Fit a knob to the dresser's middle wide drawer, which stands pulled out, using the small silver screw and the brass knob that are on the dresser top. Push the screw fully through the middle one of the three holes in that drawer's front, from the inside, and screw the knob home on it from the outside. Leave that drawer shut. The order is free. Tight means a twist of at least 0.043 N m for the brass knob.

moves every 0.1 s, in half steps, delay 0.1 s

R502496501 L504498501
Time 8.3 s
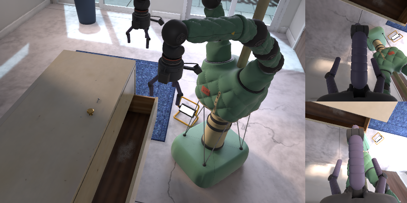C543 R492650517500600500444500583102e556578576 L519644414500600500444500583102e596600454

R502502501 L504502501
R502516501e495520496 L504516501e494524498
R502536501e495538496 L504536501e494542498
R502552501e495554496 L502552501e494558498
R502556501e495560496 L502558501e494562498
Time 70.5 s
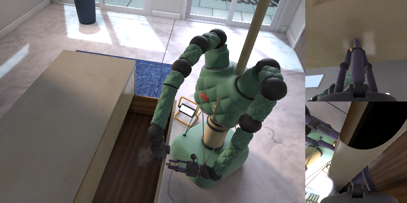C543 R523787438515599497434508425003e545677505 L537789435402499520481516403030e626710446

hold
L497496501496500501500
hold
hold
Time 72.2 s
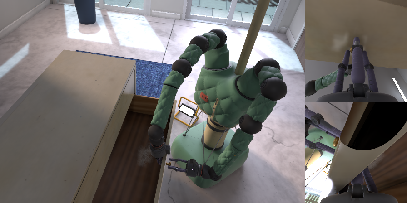C543 R523787438515599497435508425003e545677505 L537789435402500519487576437040e625708441

L501496503651500472500
L501496503651502472500e495498477
L501496503651502472500
L501496503651502472500
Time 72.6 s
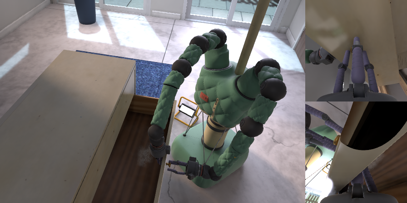C543 R523787438515599497435508425003e545677505 L537789435402499519502599515040e624707437

L501496503652500470500
L502496501650500469500
L501496503650500469500
L499498502651502472500
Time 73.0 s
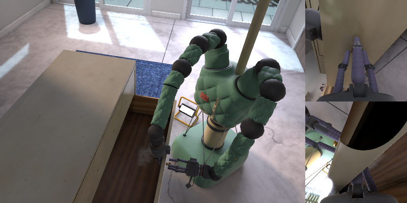C543 R523788438515599497435508425003e545677505 L537789435402500519516553583040e623706432

L499498502651500472500
L500496500651500472500
L501496503651500472500
L502496501651502472500
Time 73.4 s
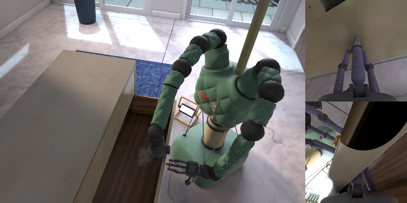C543 R523788438515599497435508425003e545677505 L537789435402500519519481596040e623706430

L501496503651502472500
L499496502652502470500
L499496502652500470500
L499496502652500470500
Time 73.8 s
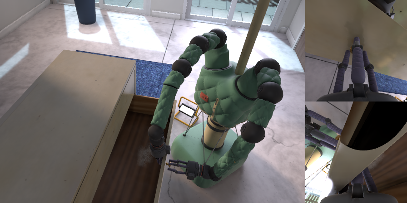C543 R523788438515599497435508425003e545677505 L537789435402499519510413548040e622705427

L501496503651500472500
L502496501651502472500
L502496501651502472500
L501498503651502472500
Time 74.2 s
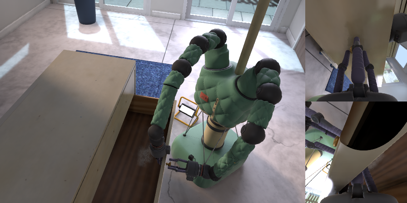C543 R523788438515599497435508425003e545677505 L537789435402499519492410457040e622705425

L499496502649500471500
L499496502643500471481
L499496502605500480500
L500496500560500489500
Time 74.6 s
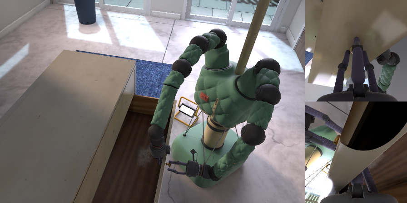C543 R523788438515599497435508425003e545677505 L537789435402500519482468407039e621705423

hold
hold
hold
L501496503491500501500
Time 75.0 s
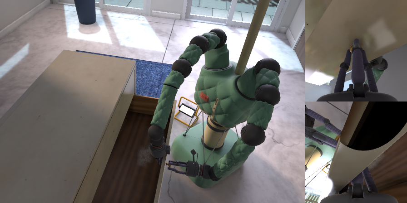C543 R523788438515599497435508425003e545677505 L537789435402499519481478404030e621705423

L499496502453500508500
L499496502407500517500
L499496502371500524500
L499496502355500528500
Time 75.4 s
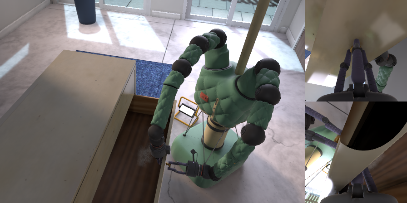C543 R523788438515599497435508425003e545677505 L537789435402499519485442420030e621705424

L499496502351500529500
L499496502349500528500
L499496502349498528500
L499496502349498528500
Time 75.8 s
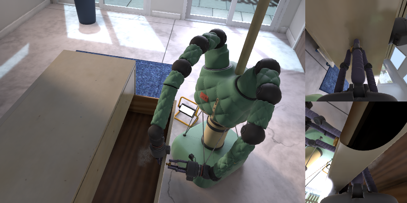C543 R523788438515599497435508425003e545677505 L537789435402499520499401490030e622705425

L497496501349498528500
L497496501348500530500
L497496501348500530500
L497496501348498530500e502506521
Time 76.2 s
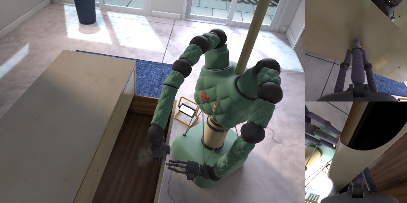C543 R523788438515599497435508425003e545677505 L537789435402500520512420559030e622705427

L499496502348498530500
L499496502348498530500
L497496501348500530500
L497496501348500530500
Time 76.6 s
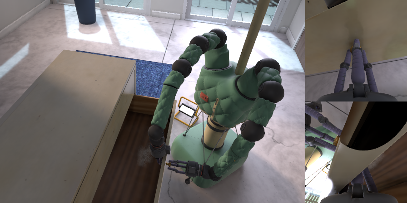C543 R523788438515599497434507425003e545677505 L537789435402500519519504598030e623706430

L497496501348500530500
L499496502348498530500
L499496502348498530500e504510528
L499496502348498530500
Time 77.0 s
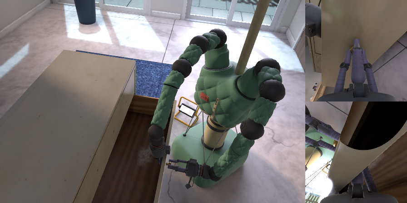C543 R523788438515599497434507425003e545677505 L537789435402500519512578561030e623706434

L499496502348500530500
L499496502348500530500
L499496504349500528500
L499496504349500528500
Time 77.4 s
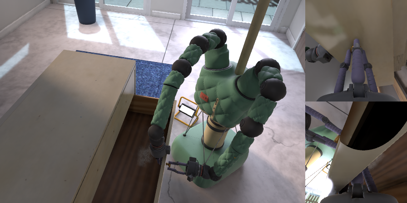C543 R523788438515599497434508425003e545677505 L537789435402500519496598482030e624707438

L499496504349500528500
L499496504348500530500e504516539
L499496502348500530500
L499496502355500528500
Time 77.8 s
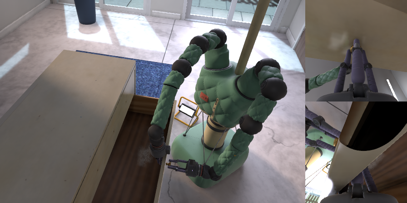C543 R523788438515599497434508425003e545677505 L537789435402499519483550415030e625709444

L499496502395500520500
L499496502440500511500
hold
hold
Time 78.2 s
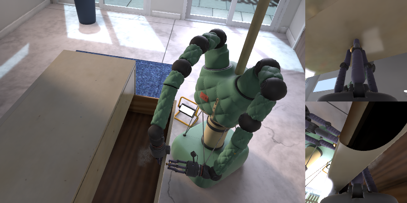C543 R523788438515599497435508425003e545677505 L537789435402499519481507402030e626710447

hold
hold
L499496502500500500510
hold
hold
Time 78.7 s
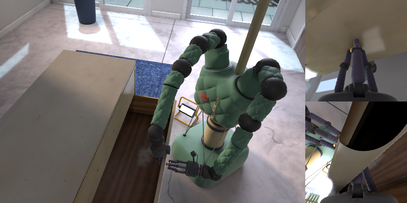C543 R523788438515599497435508425003e545677505 L537789435402499519481506402030e626710447

hold
L499496502
hold
L499496502525500495500
L501496503569500486500
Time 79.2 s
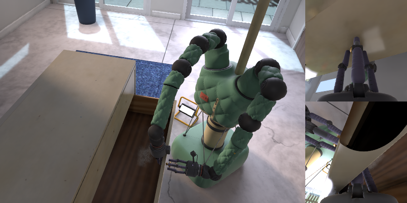C543 R523788438515599497435508425003e545677505 L537789435402499519481506402040e626710447

L502496501612502478500
L502496501638502474500
L502496501647500473500
L501496503649500471500
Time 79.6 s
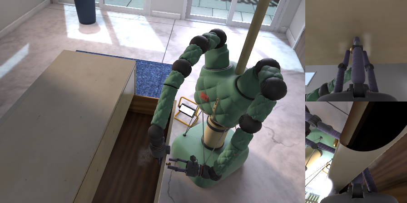C543 R523788438515599497435508425003e545677505 L537789435402499520484561423040e625708442

L501496503649500471500
L502496501651500472500
L501496503651500472500
L501496503652502470500
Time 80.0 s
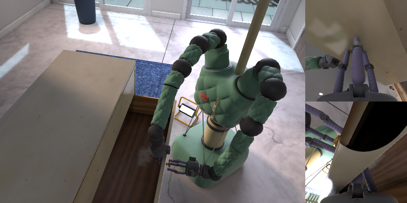C543 R523788438515599497435508425003e545677505 L537789435402499519496599484040e624707438

L501496503651502472500
L500496500651502472500
L501498503651500472500
L501498503652500470500
